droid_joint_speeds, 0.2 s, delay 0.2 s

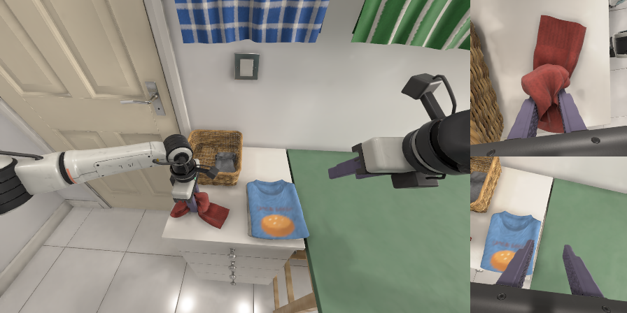R joints 92 72 -73 143 -103 91 70, 401 -255 1042, 50 0 -87, 0 -100 0, 51. L joints 74 33 -93 94 -105 79 -31, 460 138 801, 0 0 -100, -100 7 0, 29. Torso joints 372. Base. Head 0 45. Camera 151 0 1344, 71 0 -71, 0 -100 0

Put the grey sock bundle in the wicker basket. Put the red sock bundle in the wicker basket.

[0.00, 0.00, 0.00, 0.00, 0.00, 0.00, 0.00, 0.60, 0.00, 0.00, 0.00, 0.00, 0.00, 0.00, 0.00, 0.67, 0.000, 0.000, 0.000, 0.00, 0.00, 0.00]
